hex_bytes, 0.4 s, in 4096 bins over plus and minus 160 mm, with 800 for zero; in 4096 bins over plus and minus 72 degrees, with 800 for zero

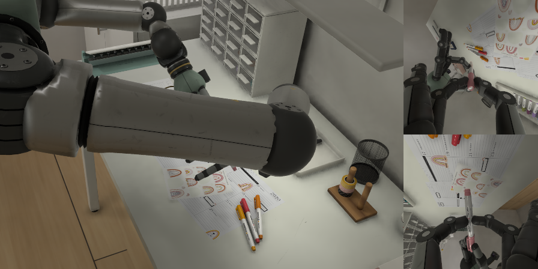R 104 803 884, -40 80 45, -75 0 -66, 4, tips 0 -13 128, 23 103 129, 0 9 130, -23 100 131. L 71 758 926, 52 60 -61, 11 66 74, 6, tips 0 13 144, 23 -87 142, 0 -10 146, -23 -87 142. Camera 941, 4 65 76, 100 -6 0

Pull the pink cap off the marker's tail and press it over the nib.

800800800800800800FFF800800800800800800800800800800800800804800768800800800FFF800800800800800800800800800800800800
